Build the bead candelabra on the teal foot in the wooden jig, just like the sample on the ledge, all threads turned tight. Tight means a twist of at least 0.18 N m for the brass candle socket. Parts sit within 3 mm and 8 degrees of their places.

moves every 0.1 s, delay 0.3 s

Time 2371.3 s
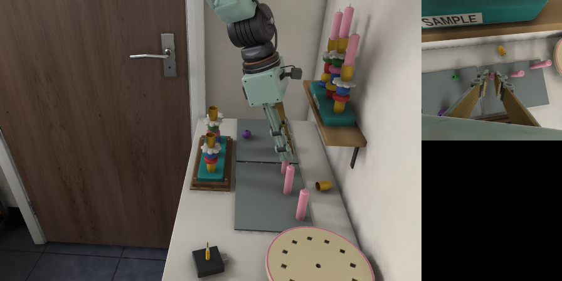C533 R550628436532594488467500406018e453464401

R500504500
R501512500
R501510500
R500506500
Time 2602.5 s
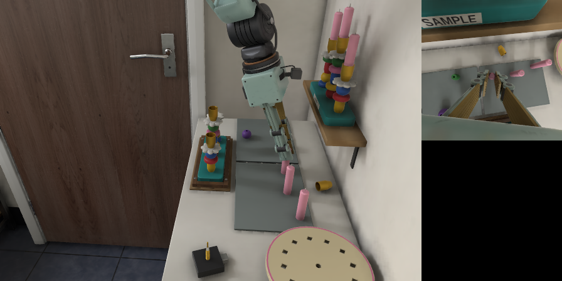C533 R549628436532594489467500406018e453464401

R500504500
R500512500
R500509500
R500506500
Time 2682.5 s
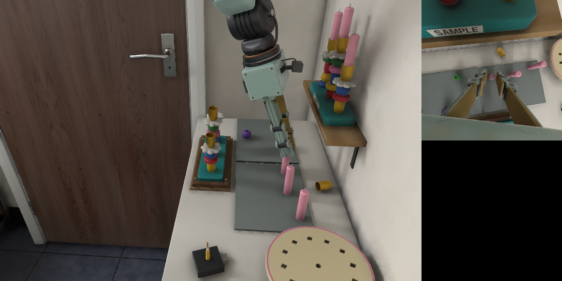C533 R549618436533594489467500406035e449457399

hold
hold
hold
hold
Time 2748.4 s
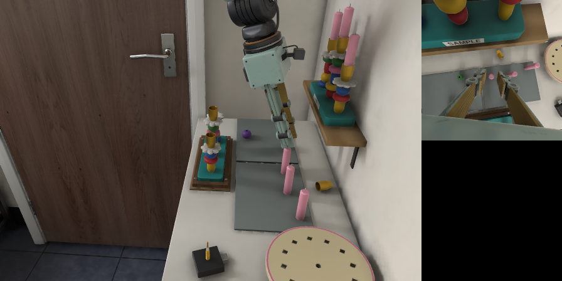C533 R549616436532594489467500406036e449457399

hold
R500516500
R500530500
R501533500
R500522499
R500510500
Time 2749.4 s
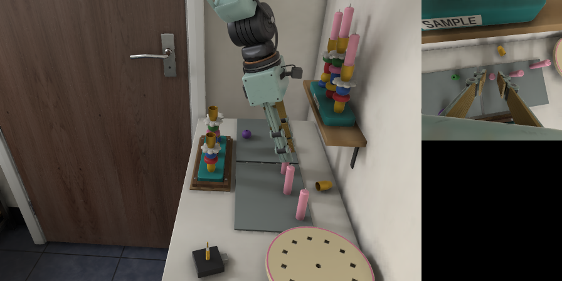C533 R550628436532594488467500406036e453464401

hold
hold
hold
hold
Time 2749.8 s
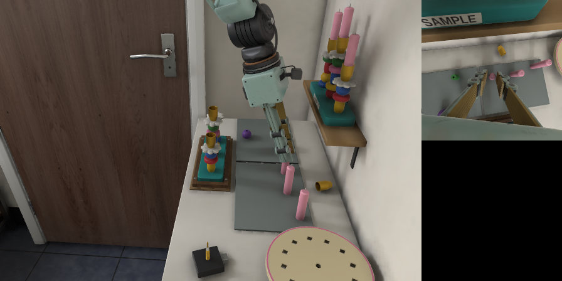C533 R550628436532594488467500406019e453464401

R499499500500500500493
R500500500500500500504
R500500500
hold
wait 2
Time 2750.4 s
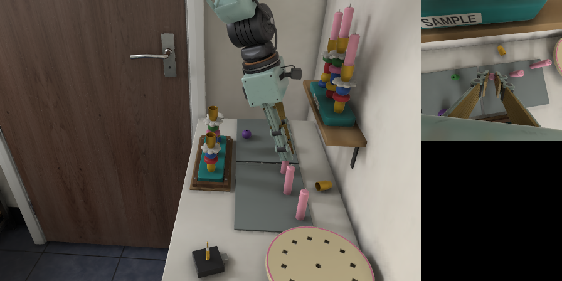C533 R550628436532594489467500406018e453464401

hold
R500491500
R500484500
R500490500
R501504500
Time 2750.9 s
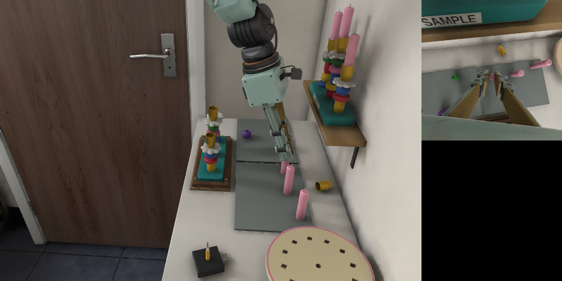C533 R550627436532594489467500406018e452463401

R501512500
R500510500
R500506500
hold
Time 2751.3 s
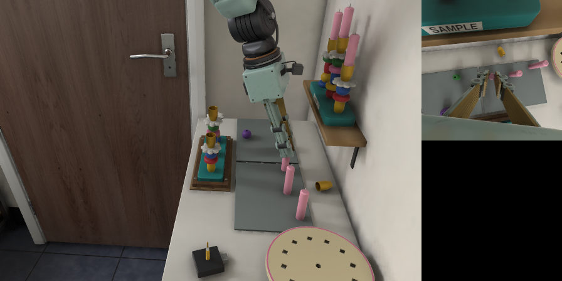C533 R550626436532594488466500406018e452463401

hold
hold
R500500500500500500511
R500500500
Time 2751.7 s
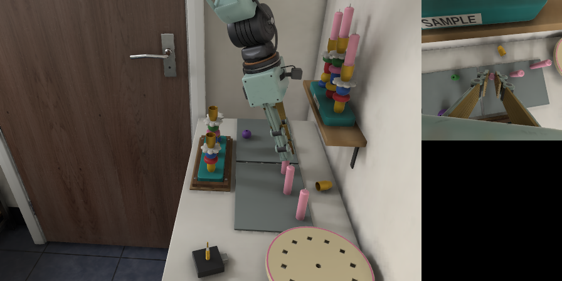C533 R550628436532594489467500406018e453464401

hold
hold
hold
hold
hold
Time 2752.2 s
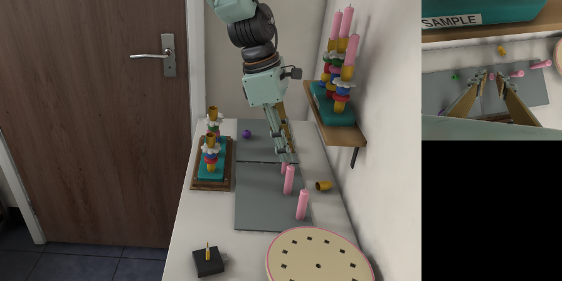C533 R550628436532594489467500406030e453464401

hold
hold
hold
hold
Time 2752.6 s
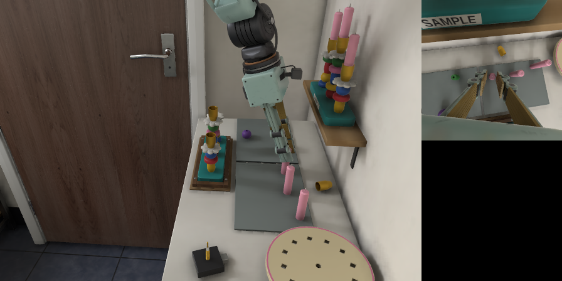C533 R550628436532594489467500406030e453464401

hold
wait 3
R500483500
R500468500500500500506
R499466500
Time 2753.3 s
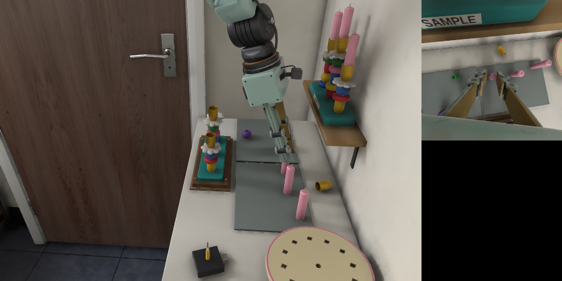C533 R550628436532594489467500406030e453464401

R500481501
R500493500
hold
hold
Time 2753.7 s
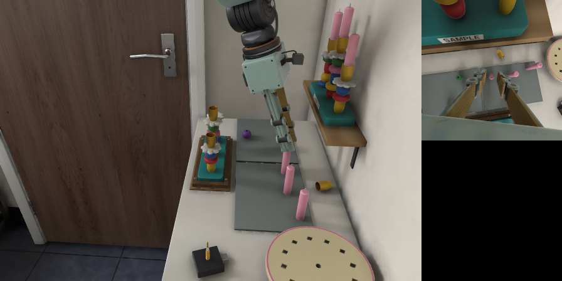C533 R549617436532594489467500406036e449457399

hold
hold
hold
R500515500
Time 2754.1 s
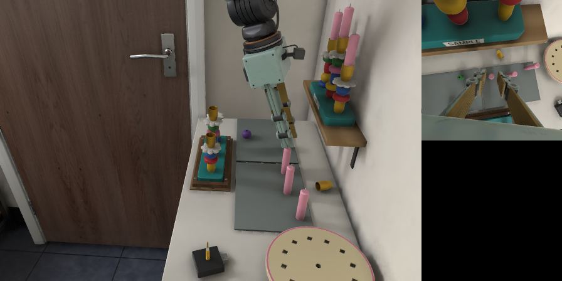C533 R549616436532594489467500406036e449457399

R500530500
R501533500
R500522500
R500509500
R499505500
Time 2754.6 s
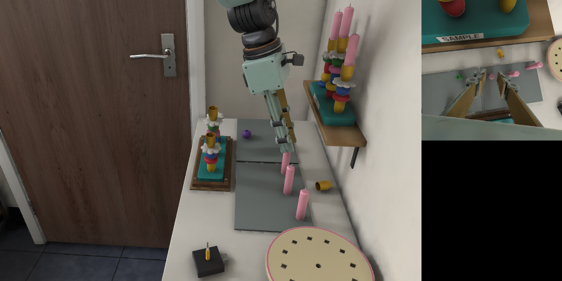C533 R550624436532594488467499406036e452462401

hold
R500500500500500500478
hold
R500500500
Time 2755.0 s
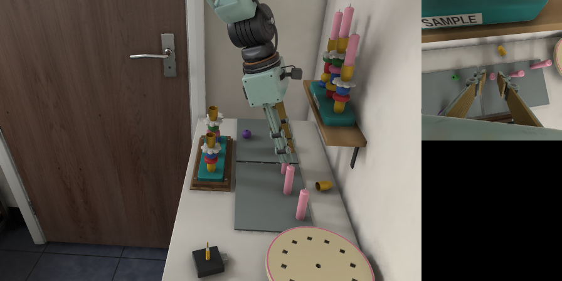C533 R549628436532594488467500406036e453464401

hold
hold
hold
R500500500500500500493
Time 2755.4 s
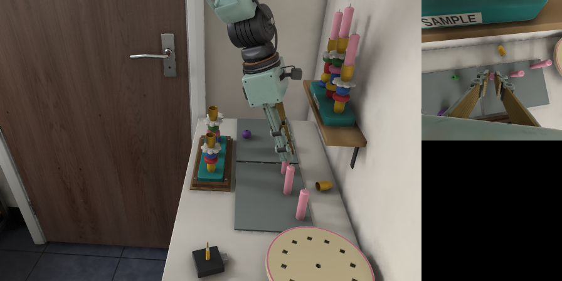C533 R550628436532594488467500406019e453464401

R500500500500500500504
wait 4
R500491500
R500484500
R499490500
R500504500
R501511500
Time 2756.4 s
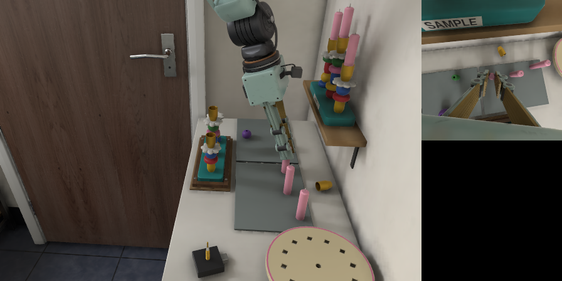C533 R549625436532594488467500406018e452462401

R501510500
hold
R500503500
hold
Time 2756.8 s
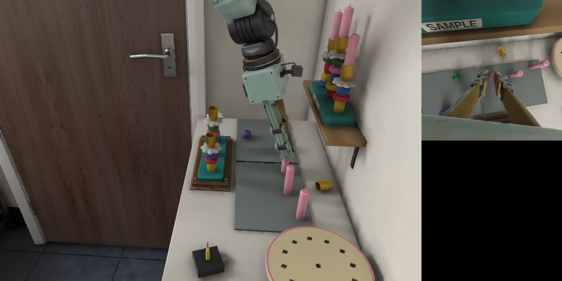C533 R550627436532594488467500406018e453464401

hold
R500500500500500500511
hold
hold
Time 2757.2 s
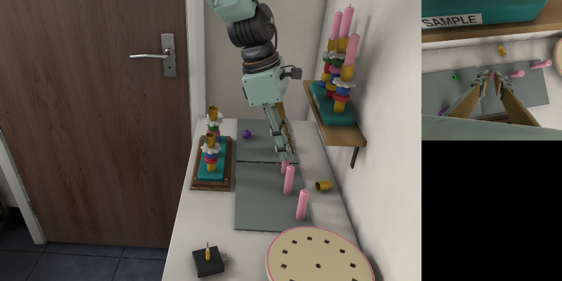C533 R550628436532594488467500406018e453464401

hold
hold
hold
hold
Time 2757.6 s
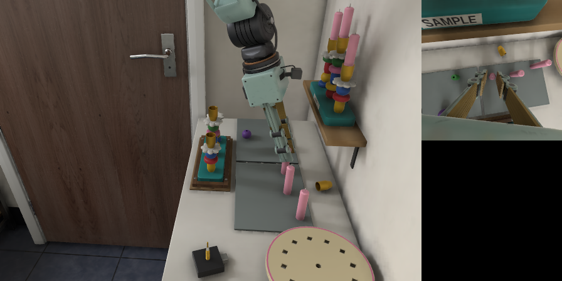C533 R550628436532594488467500406030e453464401

hold
R500483500
R500467500500500500506
R499466500
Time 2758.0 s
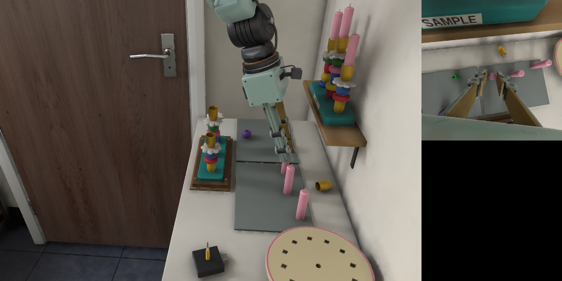C533 R550628436532594488467500406030e453464401

R500481500
R500494500
hold
hold
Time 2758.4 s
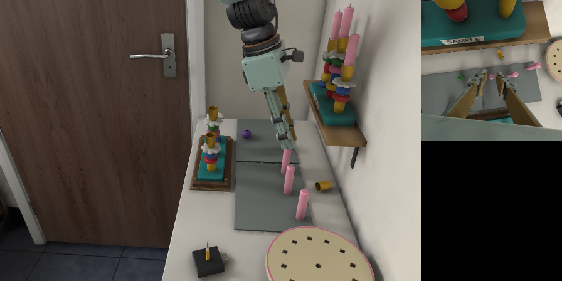C533 R549617436532594489467500406030e449457399

hold
hold
hold
R500515500
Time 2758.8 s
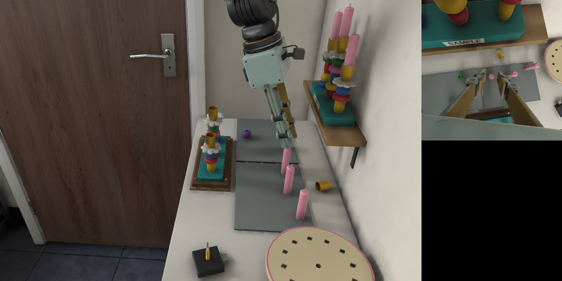C533 R549616436532594488467500406036e449457399

R500529499
R501533499
R500523499
R500510501
hold
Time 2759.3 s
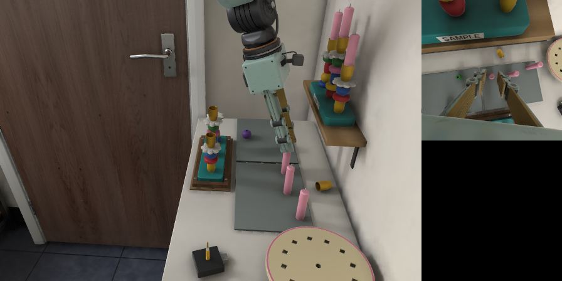C533 R550624436532594488467499406036e452462401

hold
R500500499500500500478
hold
R500500500
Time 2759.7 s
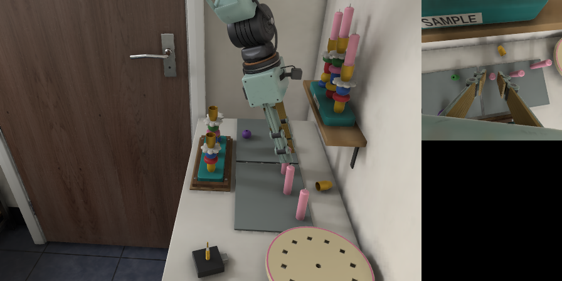C533 R550628436532594488467500406036e453464401

hold
hold
hold
hold
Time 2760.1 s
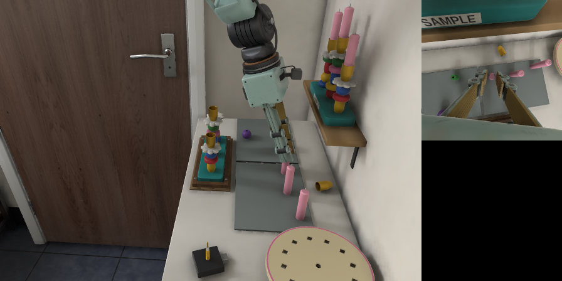C533 R550628436532594488467500406019e453464401

R500500500500500500493
R500500500500500500504
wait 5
R500491500
R500484500
R499490500
R500504500
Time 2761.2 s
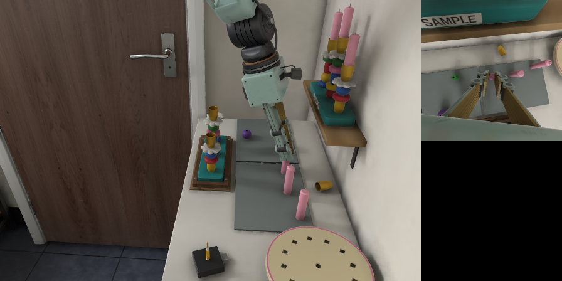C533 R550627436533594488467500406018e452463401

R501511500
R501510500
hold
R500503500
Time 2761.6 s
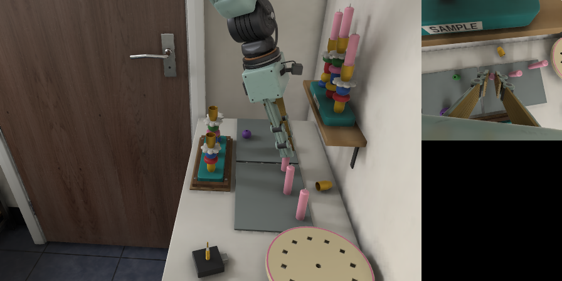C533 R550626436532594488467499406018e452463401

hold
hold
R500500500500500500511
hold
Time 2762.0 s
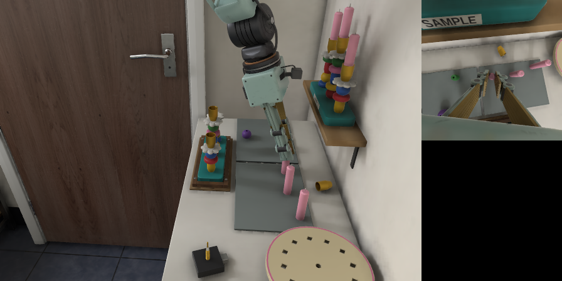C533 R550628436532594488467500406018e453464401

hold
hold
hold
hold
R499483500
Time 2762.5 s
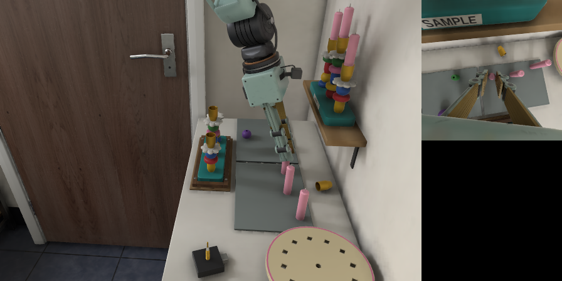C533 R550628436532594488467500406030e453464401

R499468500500500500506
R499467500
R500481500500500501500
R500493500
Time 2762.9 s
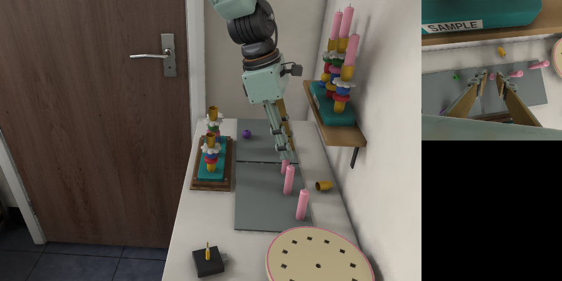C533 R549619436533594489467500406030e450459400

hold
hold
hold
hold
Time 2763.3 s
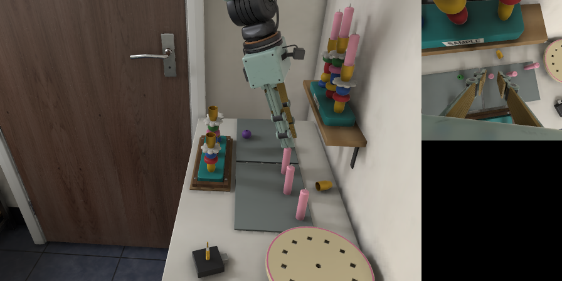C533 R549616436532594489467500406036e449456399

hold
R500515500
R501530500
R501533500
R500523499
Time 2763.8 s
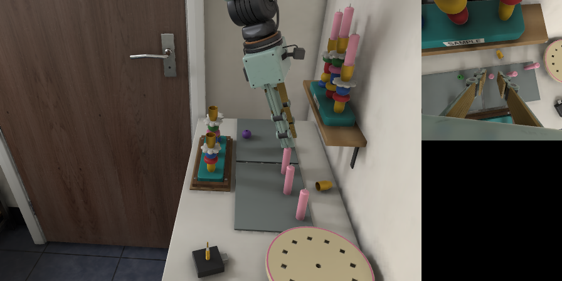C533 R549616436532594489467500406036e450458399

R500510500
hold
hold
R499499500501500500478
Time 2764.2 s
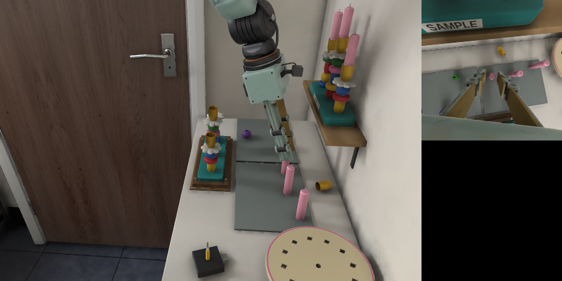C533 R550628436532594488467500406036e453464401

hold
R500500499500500500500
hold
R500500500
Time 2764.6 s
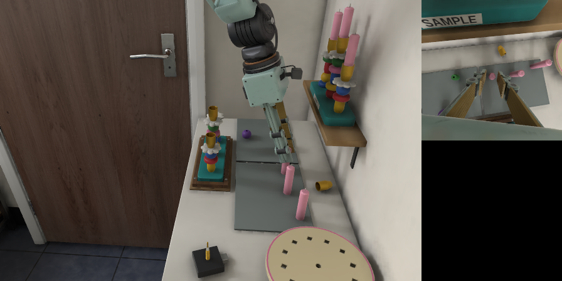C533 R550628436532594489467500406036e453464401

hold
hold
R500500500500500500493
R500500500500500500504
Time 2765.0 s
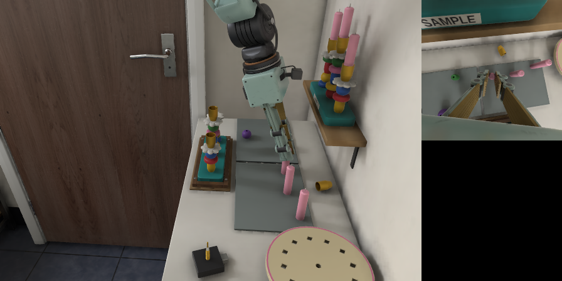C533 R550628436532594489467500406018e453464401

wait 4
R500491500
R500484500
R499490500
R500504500
R501511500
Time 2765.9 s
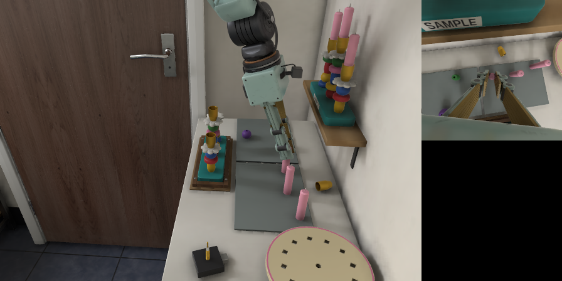C533 R549624436532594489467500406018e452462400

R500510500
hold
R500503500
hold
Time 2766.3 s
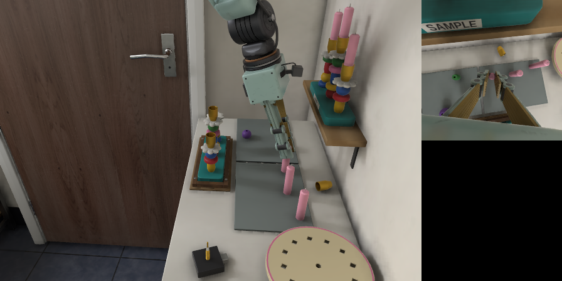C533 R550627436532594489467500406018e453463401

hold
R500500500500500500511
hold
hold
hold
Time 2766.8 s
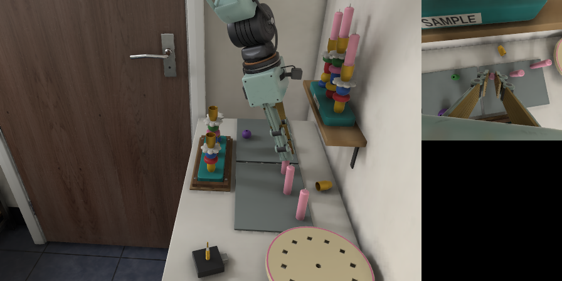C533 R550628436532594489467500406018e453464401

hold
hold
R500483500
R500468500500500500506
R499467500
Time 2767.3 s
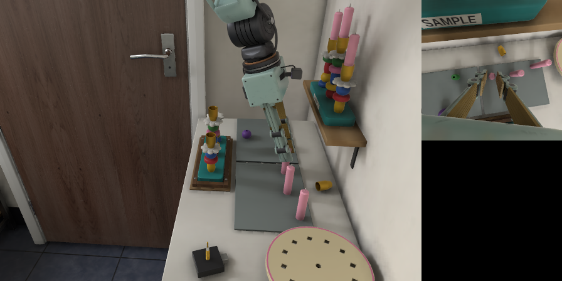C533 R549628436532594489467500406030e453464401

R500481500
R500493499
hold
hold
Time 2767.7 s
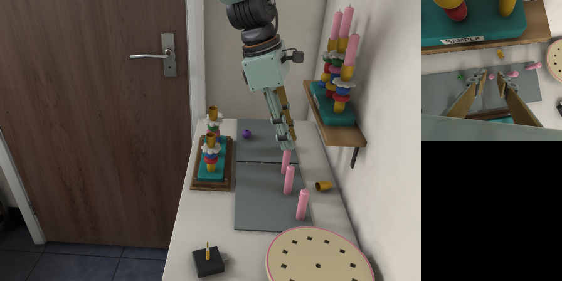C533 R549617436532594489467500406036e449457399

hold
hold
hold
R501515501
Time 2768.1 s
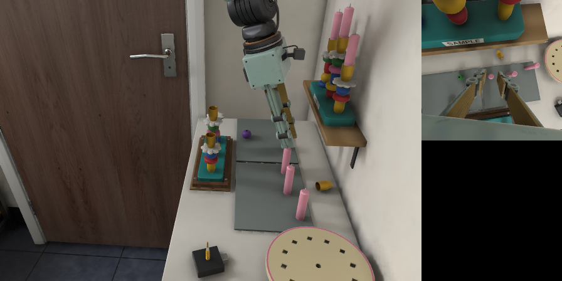C533 R549616436532594489467500406036e449456399

R501529501
R501533501
R500522500
R500510500
hold
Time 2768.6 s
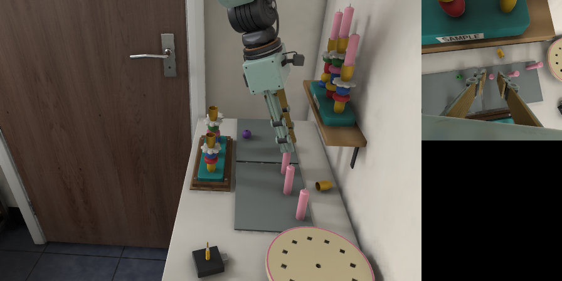C533 R550624436532594489467500406036e452462401

hold
R499499500500500500478
hold
R500500500
